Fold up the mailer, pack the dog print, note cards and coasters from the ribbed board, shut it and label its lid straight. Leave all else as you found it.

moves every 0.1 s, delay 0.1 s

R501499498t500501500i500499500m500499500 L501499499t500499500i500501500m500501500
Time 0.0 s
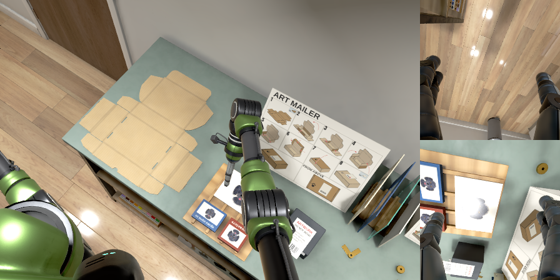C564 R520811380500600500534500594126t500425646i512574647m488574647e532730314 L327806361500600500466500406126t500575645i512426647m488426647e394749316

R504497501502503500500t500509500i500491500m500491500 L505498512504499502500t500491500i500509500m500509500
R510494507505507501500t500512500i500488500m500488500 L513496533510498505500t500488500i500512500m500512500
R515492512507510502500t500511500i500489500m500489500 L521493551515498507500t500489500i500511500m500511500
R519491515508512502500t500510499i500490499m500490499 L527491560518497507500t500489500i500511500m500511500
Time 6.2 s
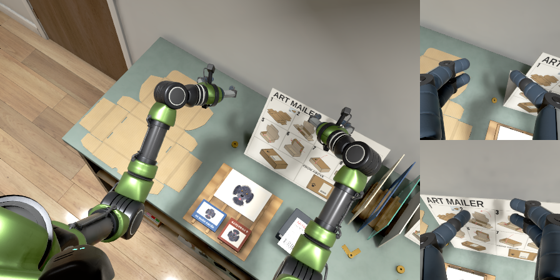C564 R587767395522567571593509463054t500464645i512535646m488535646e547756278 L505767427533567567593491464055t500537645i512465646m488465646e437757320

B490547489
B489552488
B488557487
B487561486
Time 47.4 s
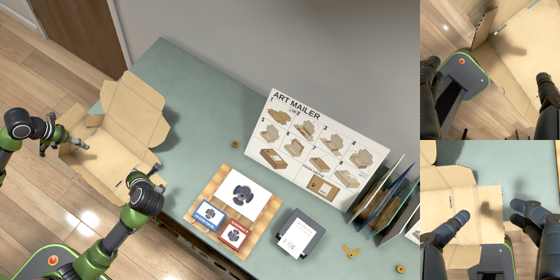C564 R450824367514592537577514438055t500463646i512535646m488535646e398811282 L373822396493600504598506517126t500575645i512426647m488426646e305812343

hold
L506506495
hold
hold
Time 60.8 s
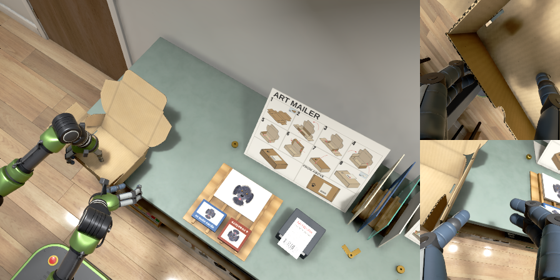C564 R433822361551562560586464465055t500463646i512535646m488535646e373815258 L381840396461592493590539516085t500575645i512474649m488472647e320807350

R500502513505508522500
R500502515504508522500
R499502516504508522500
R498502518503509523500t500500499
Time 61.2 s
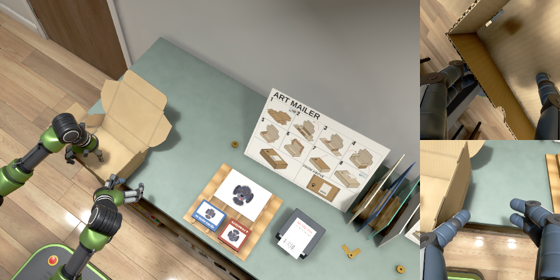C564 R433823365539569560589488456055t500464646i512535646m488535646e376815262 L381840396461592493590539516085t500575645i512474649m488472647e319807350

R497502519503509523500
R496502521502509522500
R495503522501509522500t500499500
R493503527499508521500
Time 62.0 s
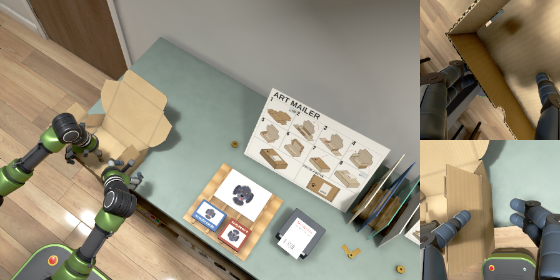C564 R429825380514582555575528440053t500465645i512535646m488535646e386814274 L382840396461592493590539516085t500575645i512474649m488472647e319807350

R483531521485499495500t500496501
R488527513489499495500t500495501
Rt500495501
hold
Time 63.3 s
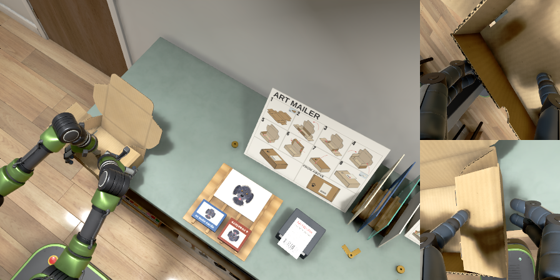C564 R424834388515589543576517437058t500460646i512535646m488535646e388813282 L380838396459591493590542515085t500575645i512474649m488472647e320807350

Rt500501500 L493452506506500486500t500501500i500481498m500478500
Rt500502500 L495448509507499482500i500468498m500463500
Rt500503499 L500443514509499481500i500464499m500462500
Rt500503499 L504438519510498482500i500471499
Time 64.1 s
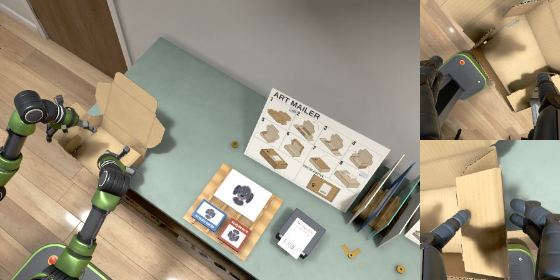C564 R424833388515589543576517437056t500462645i512535646m488535646e388813282 L383801407490599511597507524126t500576646i512427647m488426647e323803357

Rt500504500 L525446533509497494500
L529454538508497495500
Rt500505500 L534466543506498496500
L537477546504499498500
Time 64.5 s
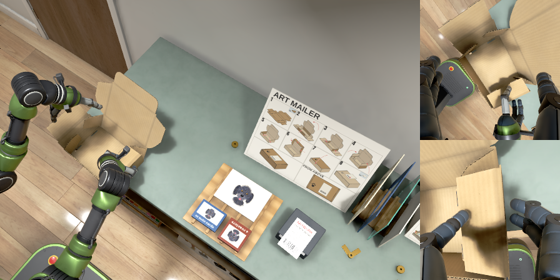C564 R424833388515589543576517437056t500462646i512535646m488535646e388813282 L392786419495598520596500527126t500576646i512426646m488426647e333794366

L539486548503499498500
L540492549
L540500549502499499500
L540508547502499499500
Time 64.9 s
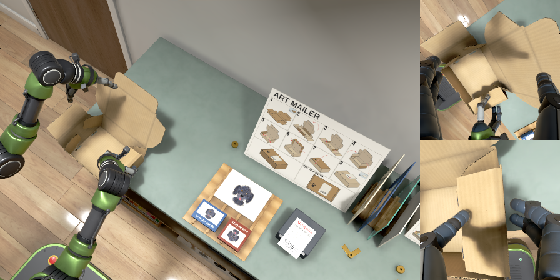C564 R424833388515589543576517437055t500463646i512535646m488535646e388813281 L404782434495598522596498528126t500576646i512426646m488426647e339786373

L537521543503499500500
L531532535503498500500
Rt500505499 L515542515503498501500
L496543494502499500500
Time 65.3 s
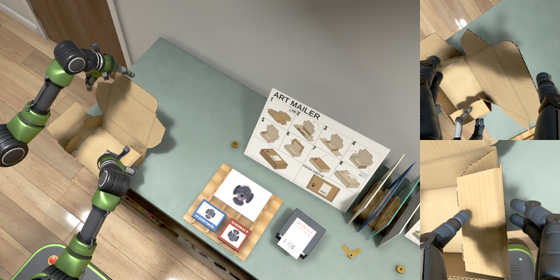C564 R424833388515589543576517437055t500463646i512535646m488535646e388813281 L415789447494597523595499530126t500576646i512426646m488426647e345776378

L479525474501501499500
L467502463499503497500
Rt500501500 L460486457496506496500t500498500
L457481457494508495500t500498501
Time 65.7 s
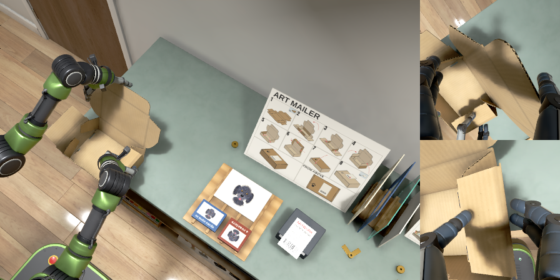C564 R424833388515589543576517437052t500466645i512535646m488535646e388813281 L410795440496597524596497529126t500577645i512426646m488426647e340785373

Rt500500501 L458483459493509494500
L461487463493509494500
Rt500499500 L465491466493508495500t500499500
Rt500499500 L469494469494507496500
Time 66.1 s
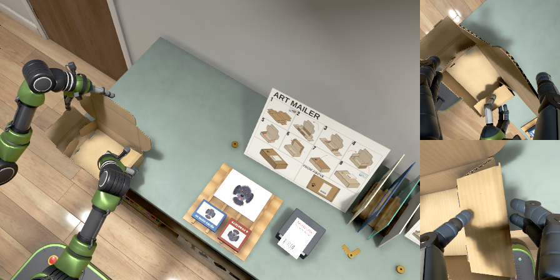C564 R424833388516589543576517437052t500466645i512535646m488535646e388813281 L396790426506598517598491519126t500575646i512426646m488426647e329795369

Rt500498500 L478497478495505497500
hold
hold
hold
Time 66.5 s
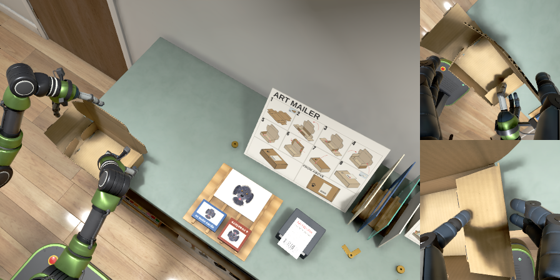C564 R424834388516589543576516437054t500464645i512535646m488535646e388813281 L391789420510599513598489515126t500575645i512426646m488426647e326798367

Rt500499500 Lt500501500
hold
Rt500498500
hold
Rt500498501 L499499499
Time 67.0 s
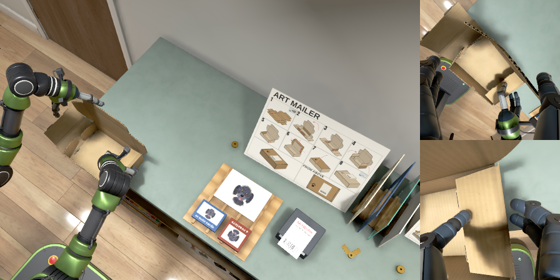C564 R424834388516589543576516437055t500463645i512535646m488535646e388813281 L390789420509599512598489515126t500576645i512426646m488426647e326798367

Rt500499501 Lt500499500
hold
hold
R499504499496497496500
R498508498492494493500
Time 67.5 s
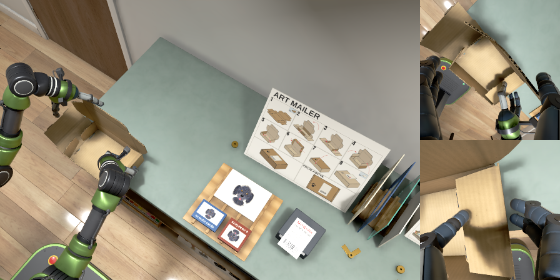C564 R424834388516589542576516437056t500462646i512535646m488535646e388813281 L390789420509599512598489515126t500575645i512426646m488426647e326798367

R499515497491494492500t500501499
R500519496493495494500
R500516496495497496500
R500509497t500502500
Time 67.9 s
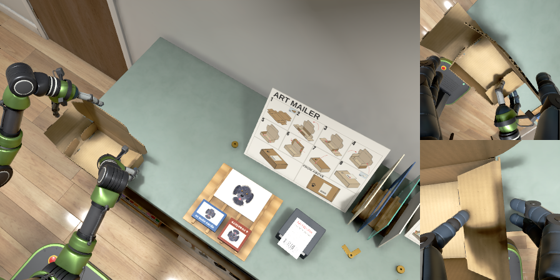C564 R424838387520591536581505441056t500462645i512535646m488535646e388813283 L390789420509599512598489515126t500575645i512426646m488426647e326798367

hold
hold
hold
hold
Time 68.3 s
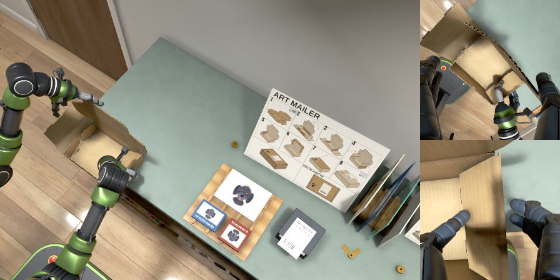C564 R424840387521591535581503442055t500463645i512535646m488535646e388813283 L390789420509599512598489515126t500575645i512426646m488426647e326798367

R500502499t500500501i500496500m500495500
R500504499499500499500t500500501
R500505499498500499500t500499500i500496500m500495500
R500506499497500499500t500500499i500496500m500495500
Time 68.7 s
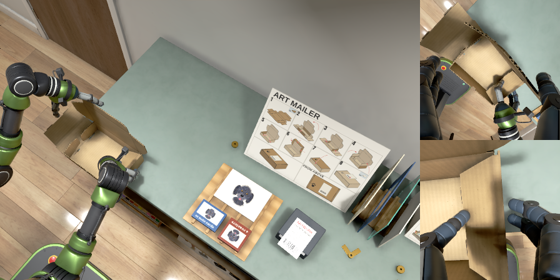C564 R424840387521591534581503442052t500463646i512532646m488532646e388813283 L390789420509599512598489515126t500575645i512426646m488426647e326798367

R500506499497500499500i500496500m500495500 Lt500500501
R500506499i500496500m500495500
R500506499498500498500i500496500m500495500
R500506498498500498500i500496500m500495500
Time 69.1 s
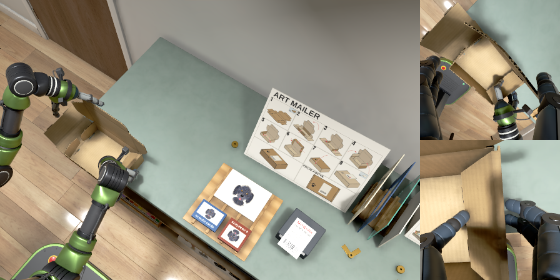C564 R424842387522592532581501442047t500463645i512528646m488526646e388812284 L390789420509599512598489515126t500576646i512426646m488426647e326798367

R500506498497500498500i500496500m500495500 Lt500499500
R501506498i500496500m500495500
R501506498498500499500i500496500m500495500
R501506498498500498500i500496500m500495500
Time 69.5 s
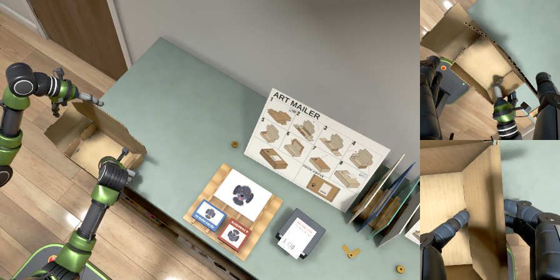C564 R424844386523593530581498442042t500463645i512524646m488521647e388812284 L390789420509599512598489515126t500575646i512426646m488426647e326798367

R502506498t500500501i500496501m500501500
R501505498i500496501
R501504498501500501500i500496500m500502500
R501502499503500504500t500501500i500499500m500499500
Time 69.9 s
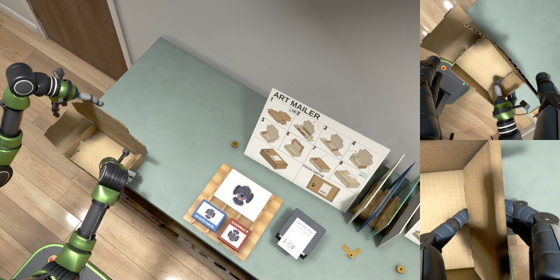C564 R425846386525593528581496442042t500461646i512520647m488521647e388812284 L390789420509599512598489515126t500575646i512426646m488426647e326798367

R501501499505500507500t500512498i500492497m500491498
R502500498506500508500t500523494i500485494m500484494
R501500498507500509500t500529491i500480491m500480492
R501500498507500509500t500522493i500483493m500483493
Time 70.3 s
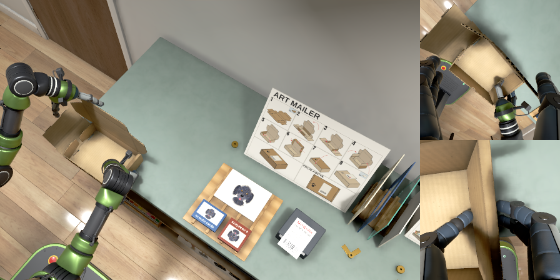C564 R425847385518593533581505442023t500473643i512513644m488513644e388813283 L390789420509599512598489515126t500575646i512426646m488426647e326798367

R501499499507500509500t500519494i500483494m500482493
R501499499506500507500
R500499499500500500500t500518494m500484494
R499499500495500492500t500518494i500488496m500485495
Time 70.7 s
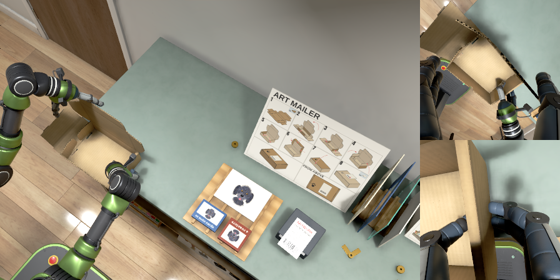C564 R426847385510591539580516443010t500479642i512505642m488506642e389813281 L390789420509599512598489515126t500575646i512426646m488426647e326798367

R498499500490500486500i500490497m500487496
R498498500489500485500t500515495i500490497m500487496
R499498500492500488500t500516494i500488495m500486494
Rt500517494i500487495m500485494
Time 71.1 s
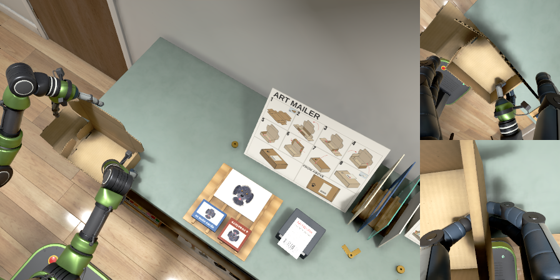C564 R426847385522593530582499442004t500482642i512503643m488503644e388813283 L390789420509599512598489515126t500575646i512426646m488426647e326798367

Ri500486494m500485493
hold
Rt500518493i500485493m500484492
hold
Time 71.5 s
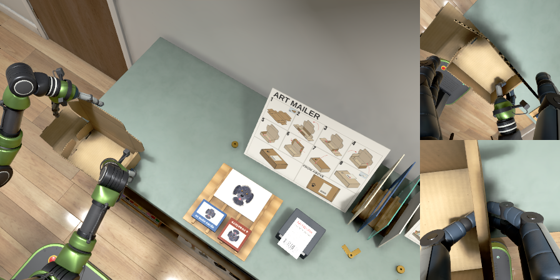C564 R426847385526592528581495442004t500482643i512502644m488503645e388813284 L390789420509599512598489515126t500575646i512426646m488426647e326798367

hold
hold
R499499498
hold
hold
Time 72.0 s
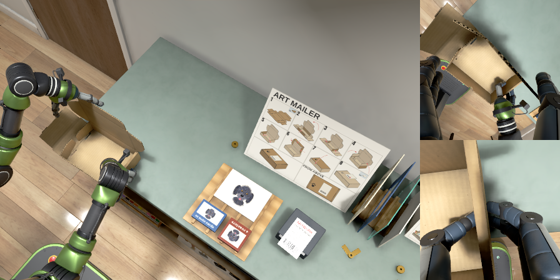C564 R426847385526592528581495442003t500482643i512502645m488502645e388813284 L390789420509599512598489515126t500575646i512426646m488426647e326798367

R499499499
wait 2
Rt500510497i500492497m500491496 Lt500492500i500509500m500509500
Rt500499500i500499500m500499500 Lt500488500i500512500m500512500
Rt500499500i500501500m500501500 Li500512500m500511500
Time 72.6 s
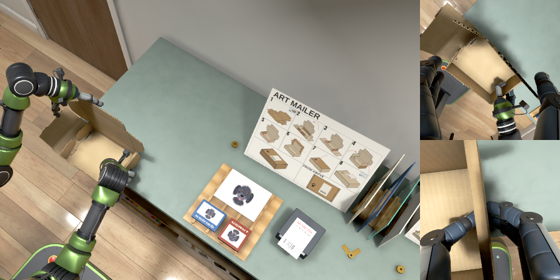C564 R426847385526592528581495442005t500481643i512503645m488503645e388813283 L390789420509599512598489515117t500568646i512434647m488434647e326798367

Rt500498500i500503500m500503500 Lt500490499i500511499m500511499
Rt500497500i500504500m500504500 Lt500490500i500511500m500511500
Rt500491500i500514500m500513500 Lt500489500i500512500m500511500
Rt500481501i500525501m500522501 Lt500489500i500513500m500512500
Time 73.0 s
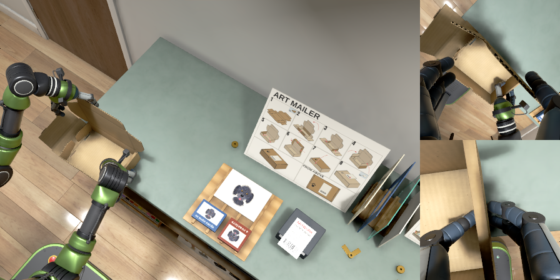C564 R426847385526592528581495442011t500478643i512506645m488506645e388813283 L390789420509599512598489515095t500557646i512446646m488445647e326798367

Rt500478501m500522501 Lt500489500i500512500m500512500
Rt500480501 Lt500489500i500512500m500512500
Rt500486500 Lt500489500i500505500m500511500
Rt500492500m500503500 Lt500495500i500505500m500505500
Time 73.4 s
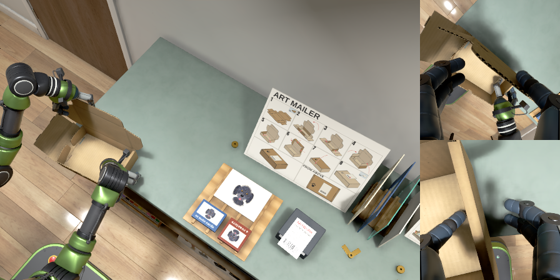C564 R426847385526592528581495442056t500455645i512529646m488528646e388813283 L390789420509599512598489515068t500544646i512460647m488459647e326798367

Rt500497501i500501500 Lt500495500i500504500m500504500
Rt500501501m500501500 Li500502500
Rt500503501 Lt500491498i500506499m500507499
Rt500505501 Lt500485497i500510498m500511498
Rt500506501
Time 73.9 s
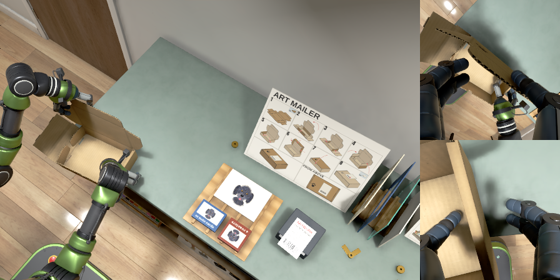C564 R426846385526592528581495442062t500451645i512530646m488530646e388813283 L390789420509599512598489515056t500537646i512464646m488465647e326798367

Rt500507500 Lt500504501i500497501m500496501
Rt500507500 Lt500511502
Rt500507500 Lt500513502
Rt500506500 Lt500505501
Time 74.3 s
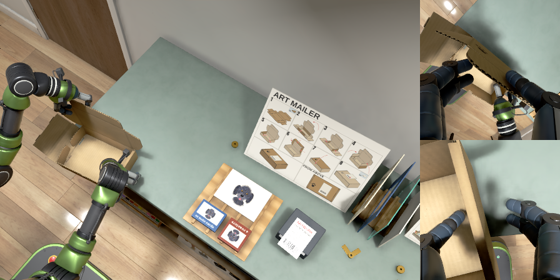C564 R425846385526592528581495442056t500457646i512530646m488530646e388813283 L390789420509599512598489515049t500533645i512467646m488468646e326798367

Lt500499500
Lt500498500
hold
Lt500499500
Lt500498500
Rt500501500
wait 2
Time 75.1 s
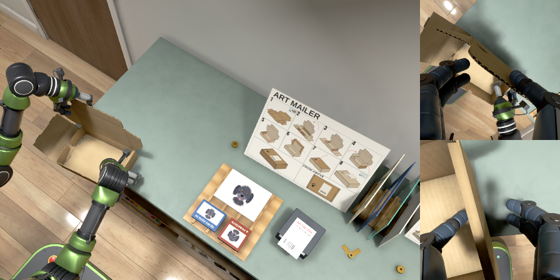C564 R426846385526592528581495442052t500461646i512530646m488530646e388813283 L390789420509599512598489515054t500536645i512465647m488465647e326798367

Lt500499499
Rt500500499
hold
hold
Lt500501500
Rt500500501
Rt500499501
hold
Lt500500501
hold
hold
hold
Rt500499500
Rt500498500
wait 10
R498497501500500501500
R495491503502500504500
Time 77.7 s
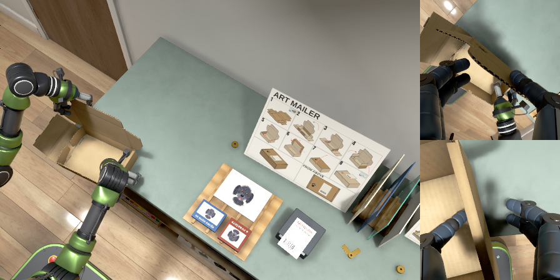C564 R425846385525593528581495442053t500460645i512530646m488530646e388813283 L390789420509599512598489515055t500537646i512465647m488465647e326798367

R494481503503500504500
R496470502t500503500
R499463499t500505500
R502460496499500499500t500507500
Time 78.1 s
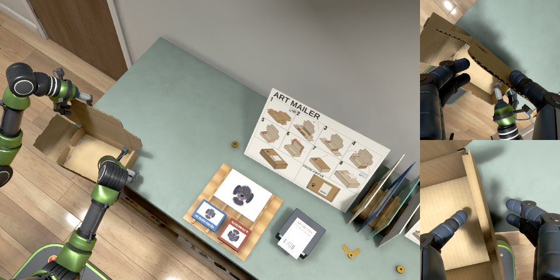C564 R424840386522593530582499442053t500460646i512530646m488530646e388812284 L390789420509599512598489515055t500537646i512465647m488465647e326798367

R506464490497500497500t500507500
R512473483495500493500
R513488481495500493500
R509503486496500494500
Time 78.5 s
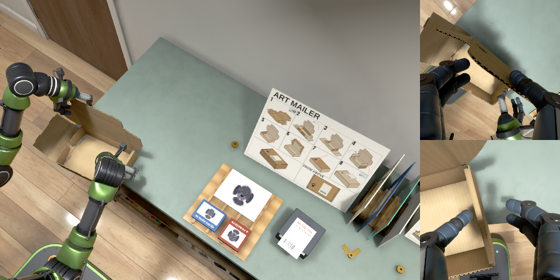C564 R427830383526592528581494442046t500467646i512530646m488530646e390812287 L390789420509599512598489515055t500537646i512465647m488465647e326798367

R504512492
R501514497
R500507498 L503497504
R501498498 L509492513
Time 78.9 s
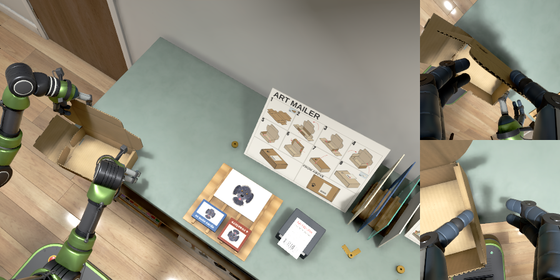C564 R428831380530592527581490442044t500469645i512530646m488530646e389812285 L390789420509599512598489515055t500537646i512465647m488465647e326797367

R495491503496501497500t500500501 L508482519
R483489511493500491500 L497471521501501500500
R474495517491500488500 L478469516503504498500
R471510518491500487500 L457478510506508495500
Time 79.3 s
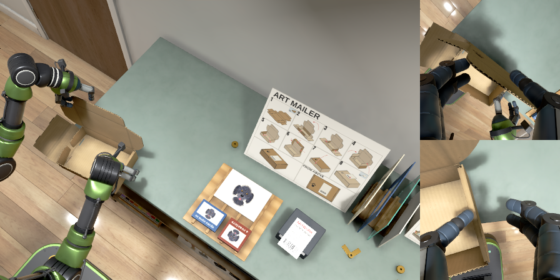C564 R426829382534591522580484443045t500468646i512530646m488530646e389812287 L392783426509599512598489514055t500537646i512464647m488465647e329794372

R478526514493500490500 L443491505508512493500
R486541508 L435501502510515492500
R494545503498500497500 L434507501510516492500
R498543500 L435511501511517491500
